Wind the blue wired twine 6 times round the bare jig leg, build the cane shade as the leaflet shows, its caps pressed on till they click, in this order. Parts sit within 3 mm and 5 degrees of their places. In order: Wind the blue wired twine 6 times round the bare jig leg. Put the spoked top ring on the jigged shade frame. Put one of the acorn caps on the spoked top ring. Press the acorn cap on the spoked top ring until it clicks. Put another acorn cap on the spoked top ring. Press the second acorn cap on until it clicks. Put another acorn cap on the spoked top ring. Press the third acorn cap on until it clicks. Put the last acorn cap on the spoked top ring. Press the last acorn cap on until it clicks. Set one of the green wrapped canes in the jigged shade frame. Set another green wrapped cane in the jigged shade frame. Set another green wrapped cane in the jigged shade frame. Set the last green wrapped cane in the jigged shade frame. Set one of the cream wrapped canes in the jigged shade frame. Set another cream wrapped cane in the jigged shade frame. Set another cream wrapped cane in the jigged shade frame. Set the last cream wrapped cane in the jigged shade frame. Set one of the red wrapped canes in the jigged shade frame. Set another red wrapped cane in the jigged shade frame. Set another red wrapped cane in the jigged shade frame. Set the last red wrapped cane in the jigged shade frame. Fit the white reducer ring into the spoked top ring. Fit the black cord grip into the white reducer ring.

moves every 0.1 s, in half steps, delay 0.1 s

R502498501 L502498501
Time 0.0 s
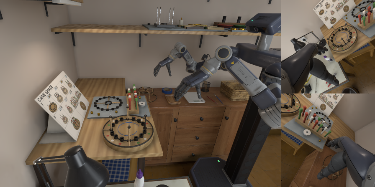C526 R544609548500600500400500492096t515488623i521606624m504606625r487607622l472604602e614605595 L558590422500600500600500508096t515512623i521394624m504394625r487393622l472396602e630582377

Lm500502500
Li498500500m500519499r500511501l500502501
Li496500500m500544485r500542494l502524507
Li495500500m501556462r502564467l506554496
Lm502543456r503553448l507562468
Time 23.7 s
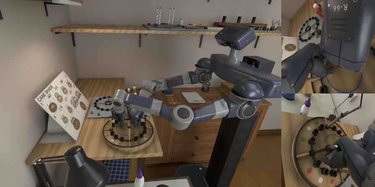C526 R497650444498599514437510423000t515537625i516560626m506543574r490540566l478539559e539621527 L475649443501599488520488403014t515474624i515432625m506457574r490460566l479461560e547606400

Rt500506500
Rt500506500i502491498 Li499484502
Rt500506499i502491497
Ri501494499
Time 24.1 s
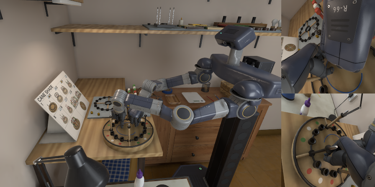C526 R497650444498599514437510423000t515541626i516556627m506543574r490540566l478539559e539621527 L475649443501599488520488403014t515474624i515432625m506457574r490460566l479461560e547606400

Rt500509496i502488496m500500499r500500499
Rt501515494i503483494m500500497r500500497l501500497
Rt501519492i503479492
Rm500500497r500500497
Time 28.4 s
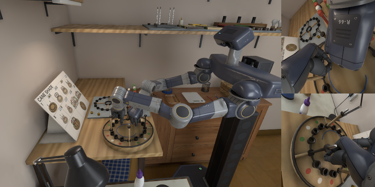C526 R496650445498599515437510423000t512541625i517550625m506545563r490543556l478541551e539621527 L474643443502599487520487403000t516458620i517448622m506457571r490460563l479461557e547603400

R507440503e490466498 L507440492502492507500t499512504i498488504r500500502l500500502
R507426505495506496500t505523492e489460500 L508442486503488510500
R504426506488512491500t505517495i502487495 L508444479503484514500t500506502r500500501l500500501
R502442505483518487500t505512497i502491497 L508446478503484516500
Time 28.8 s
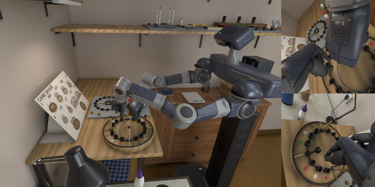C526 R497636445502599510434509425000t511542625i517549625m506545563r490543556l478541551e537614527 L475630440495599488530490405008t515470624i515437626m506457574r490460565l479461559e549601392

R500458504482522487500 L508446478505482515500e518492453
R500470504480524486500t505513496i502490496 L508446479505482515500
R500476504478526485500t504514496i501490496 L508450479504482517500
R500480504478526485500r500500501 L510454480504484517500
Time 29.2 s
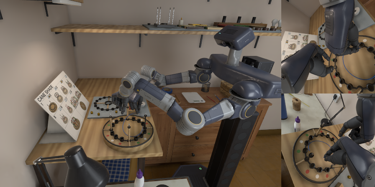C526 R497628445513599493422506437000t511541626i518549625m506545563r490543556l478541551e537615529 L476618435485598490543498410009t515471624i515436626m506457574r490460566l478461559e553599381

R500480504478524485500 L512458481505484515500
R500482504478524485500m500500501 L513464483505484515500
R500486504478524483500 L514470486503484514500
R502486505478524485500e506514513 L515476489503484514500
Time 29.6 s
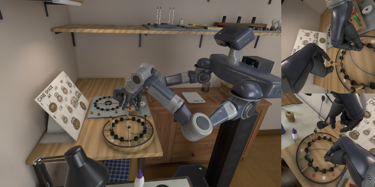C526 R497624445521594473412506452000t510541626i517548625m506545564r490543557l478541551e538618531 L478610431475596491554507416009t515471625i515436626m506457574r490460566l478461559e557600374

R502486505478524485500 L514480490504484512500e519498473
R502488505478524485500 L516484491504486512500e517504477
R503488503480524486500 L516486491503486514500e517506478
R500488504480526484500 L518488492504486512500e519508477
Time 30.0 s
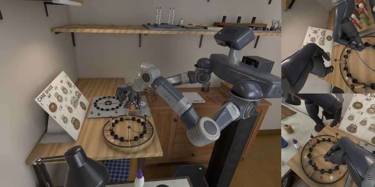C526 R498621445525585454406510468000t510541626i517548625m506545564r490543557l478541551e540622533 L480606428466594491562515423009t515471625i515436626m506457574r490460566l478461559e562601368

R500488504478526483500 L520490493504486512500e519508479
R503490503478524485500 L519492494503486514500e518510481
R505488504478524485500 L519494494503486514500e517512483
R505488504478524485500 L522494493503484514500e516514485
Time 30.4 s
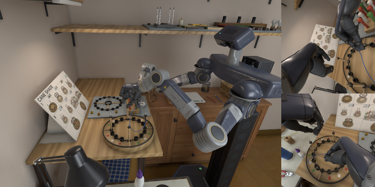C526 R498618445524573436403518484000t510541626i517548625m506545564r490543557l478541551e542627534 L484604427458590489568524431009t515471625i515436626m506457574r490460566l478461559e567603363

R503488503478524485500 L524494494503484514500
R503490503480524486500 L524496494503484514500
R503490503480524486500 L524498494503482514500
R503490503478526485500 L526498495505482515500
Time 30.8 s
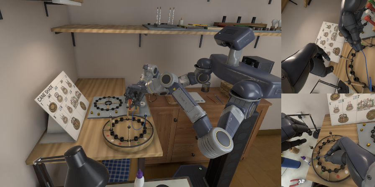C526 R497615445517559421404527499000t510541626i517548624m506545564r490543557l478541551e545633535 L488603425450585486573534441009t515471625i515436626m506457574r490460566l478461559e570606360

R506490502478524485500 L525500497505484515500
R506490502480522486500 L526500495503482516500
R504490501483520487500 L526500495503482516500
R504492501486516491500 L525500497503482516500
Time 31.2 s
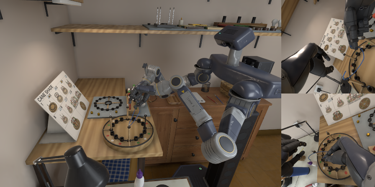C526 R498613445508544411408538511000t510541626i517548624m506545564r490543557l478541551e548637533 L493603423442579481576545452009t515471625i515436626m506457574r490460566l478461559e573611358

R504494501489510494500 L525502497503482514500
R504496501493508495500 L524502498503484514500
R504498501495506496500 L522500498504486512500
R502498501496504499500 L518500496503488510500
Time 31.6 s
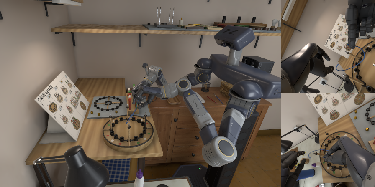C526 R498612445503538408411543515000t510541626i517548624m506545564r490543557l478541551e549639533 L498603422436573476576554464009t515471625i515436626m506457574r490460566l478461559e574615359

R502498501498502499500 L513500499501492509500
L508500501500496504500
hold
hold
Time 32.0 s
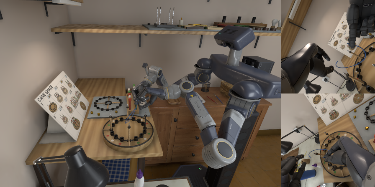C526 R498612445503538407411543515000t510541626i517548624m506545564r490543557l478541551e549640532 L499603422434571474575557467009t515471625i515436626m506457574r490460566l478461559e574617359

hold
hold
R504496501
R506496500 L501498503
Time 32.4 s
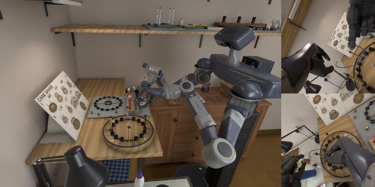C526 R498611445503538407411543515000t510541626i517548624m506545564r490543557l478541551e549639532 L499603422435571474575557467009t515471625i515436626m506457574r490460566l478461559e574617359

hold
hold
hold
hold
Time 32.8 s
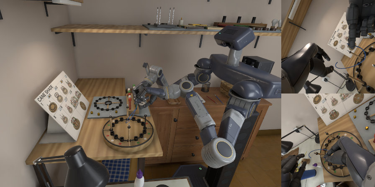C526 R498611445503538407411543515000t510541626i517548624m506545564r490543557l478541551e549639532 L499603422435571474575557467009t515471625i515436626m506457574r490460566l478461559e574616359

hold
hold
hold
hold
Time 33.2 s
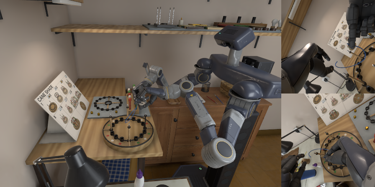C526 R498611445503538407411543515000t510541626i517548624m506545564r490543557l478541551e549639532 L499603422435571474575557467009t515471625i515436626m506457574r490460566l478461559e574616359

hold
hold
hold
L507502509497492507500
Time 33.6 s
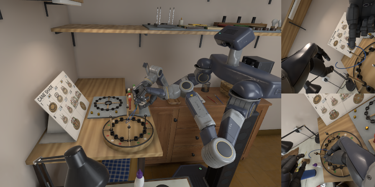C526 R498611445503538407411543515000t510541626i517548624m506545564r490543557l478541551e549639532 L499603422435571474575557467009t515471625i515436626m506457574r490460566l478461559e574616359

L513504516496486516500
L516502521496486518500
L514502520494486515500e474496522
L511502515496488511500
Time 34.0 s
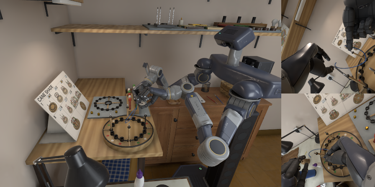C526 R498611445503538407411543515000t510541626i517548624m506545564r490543557l478541551e549639532 L502604425430562465571565473009t515471625i515436626m506457574r490460566l478461559e569617364

L507500509497492507500
L504502506498494506500
L501504503498494506500
L497506501497492507500
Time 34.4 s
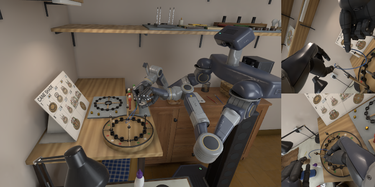C526 R498611445503538407411543515000t510541626i517548624m506545564r490543557l478541551e549639532 L502604426429558460569568475009t515471625i515436626m506457574r490460566l478461559e567617366

L496508499496492509500
L498504499
L500500500499498502500
hold
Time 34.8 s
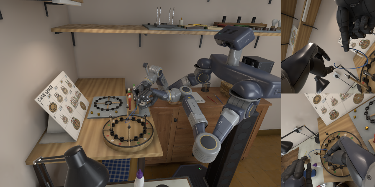C526 R498611445503538407411543515000t510541626i517548624m506545564r490543557l478541551e549639532 L501605426428554456567571477009t515471625i515436626m506457574r490460566l478461559e566618367

hold
L493508495
L485516490
L483514487
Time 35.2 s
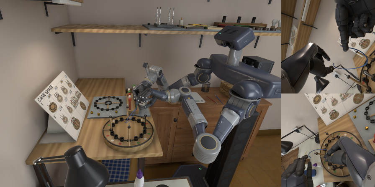C526 R498611445503538407411543515000t510541626i517548624m506545564r490543557l478541551e549639532 L499607425428554456567570477009t515471625i515436626m506457574r490460566l478461559e568619367

L487510489
L488510491
L489510494
L495506496
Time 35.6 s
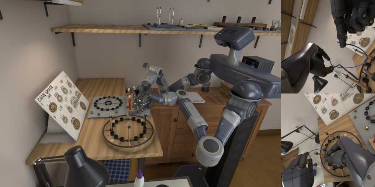C526 R498611445503538407411543515000t510541626i517548624m506545564r490543557l478541551e549639532 L496610422428554456567571477009t515471625i515436626m506457574r490460566l478461559e570621365

hold
L502498501
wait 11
L502496501t500497500i500503500
Lt500494500i501505500
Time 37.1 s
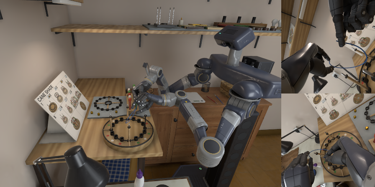C526 R498611445503538407411543515000t510541626i517548624m506545564r490543557l478541551e549639532 L495610422428554456567571477009t515471625i515436626m506457574r490460566l478461559e570621365

L502496501i501506500
Lt500495500i501506500
Lt500495500i500506500
Lt500495500i500506500
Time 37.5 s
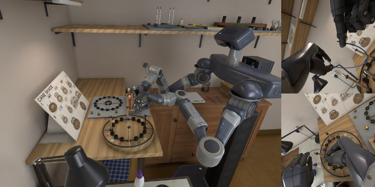C526 R498611445503538407411543515000t510541626i517548624m506545564r490543557l478541551e549639532 L495610422428554456567571477000t515464625i516443626m506457574r490460566l478461559e570621365

Lt500495500i501506500
Lt500495500i501506499
Lt500493499i501507498
Lt500493499
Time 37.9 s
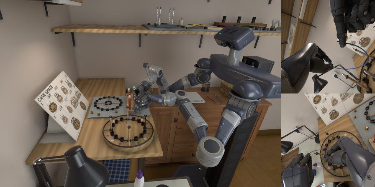C526 R498611445503538407411543515000t510541626i517548624m506545564r490543557l478541551e549639532 L495610422428554456567571477000t516461625i517447626m506457574r490460566l478461559e570621365

Li500503499
Lt500491497i501510497r500500499l500500499
Lt501485494i503516494m500500497r500500497l501500497
Lt502480492i504520492
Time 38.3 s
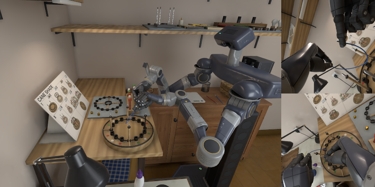C526 R498611445503538407411543515000t510541626i517548624m506545564r490543557l478541551e549639532 L495610422428554456567571477000t516459625i517448626m506457574r490460566l478461559e570621365

Lt501479492i503519492m500500497r500500497
Lt501477492i503518492m500500497r500500497l501499497
Lm500500497
Lm500500497r500500497
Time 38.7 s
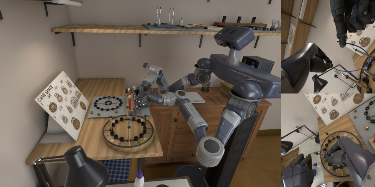C526 R498611445503538407411543515000t510541626i517548624m506545564r490543557l478541551e549639532 L495610422428554456567571477000t515460626i518451625m506456570r490460562l479460555e570621365

Lm500500497r500499497l500500498
Lm500500497l500500498
Lm500500497r500499497l500500498
R503498503499502502500 L505498493501500498500m500500497l500499498e505492491
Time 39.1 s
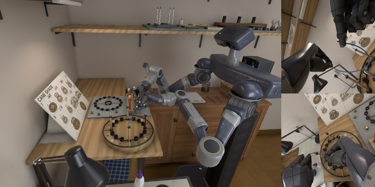C526 R498611445503538407411543515000t510541626i517548624m506545564r490543557l478541551e549639532 L495610422428554456567571477000t515460626i517450625m506456566r490459559l479460553e570621365

R507498505502506507500 L510496474504502495500m500499498r500499498e524492475
R511498506505508510500 L514494456505504491500m500499498
R511498504506508513500 L516494451506504489500m500499499r499499499l500499499
R511498506507508515500 L519492443508504486500r499498499
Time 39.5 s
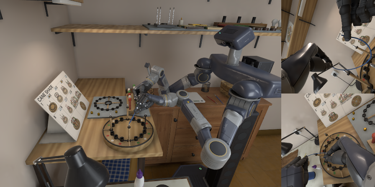C526 R499611446496540408410538520000t510541626i517548624m506545564r490543557l478541551e550640533 L497609415430559459570568478000t515460626i517450625m506456563r490458556l478459551e577620358

R514498509507512520500e505504510 L523490423509504482500e573490448
R519496512509514522500 L529488411512506479500e591484445
R526498510510514525500 L541490415513508477500e594484454
R524500509509512522500 L539492436512506481500e576488469
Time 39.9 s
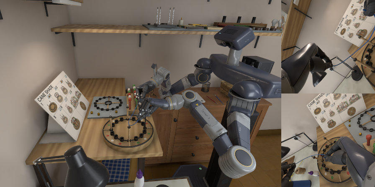C526 R502611448482544412407522530000t510541626i517548624m506545564r490543557l478541551e551642535 L503608398438571467579559480000t515460626i517450625m506455563r490457556l478458551e596617347

R514500508 L522496470e537494486
R502500505501502503500
hold
hold
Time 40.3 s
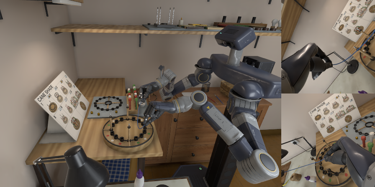C526 R504611449474545414407514535000t510541626i517548624m506545564r490543557l478541551e552643535 L507608392442576471582554480000t515460626i517450625m506455563r490457556l478458550e601616345

L504498501
L506498500500500500500
R506496502 L506498502
hold
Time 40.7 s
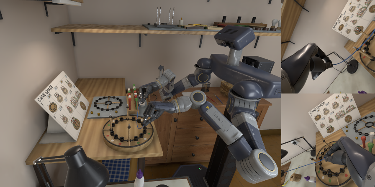C526 R504611449475545414407514535000t510541626i517548624m506545564r490543557l478541551e552643535 L507608392442576471582554480000t515460626i517450625m506455563r490457556l478458550e601616345

hold
L502498501
hold
R504500501 L504498500
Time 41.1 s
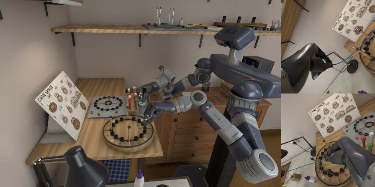C526 R504611449475545414407514535000t510541626i517548624m506545564r490543557l478541551e552643535 L507608392443576471582554480000t515460626i517450625m506455563r490457556l478458550e601616345

R516502504503506510500 L526500486504502491500
R531506508507512520500 L554502469509506482500
R546510509510516525500 L578502469512508479500
R553512507512518526500 L591506481513508477500e576494492
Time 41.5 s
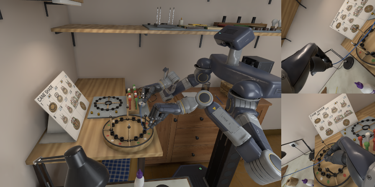C526 R509613450463545419409501542000t510541626i517548624m506545564r490543557l478541551e555646534 L518609387450584477587546480000t515460626i517450625m506455563r490457556l478458550e612616343

R549520506512516526500t506517495i502489496 L589518491514506475500e569498498
R541532505509516527500t506518495i502488495m500500499r499500499 L579528495514506475500e561510504
R531546503509516527500e538534508 L563542498514508473500e550520508
R520556499511518528500t505514496i501491496e543532512 L546554496514508473500e541526511
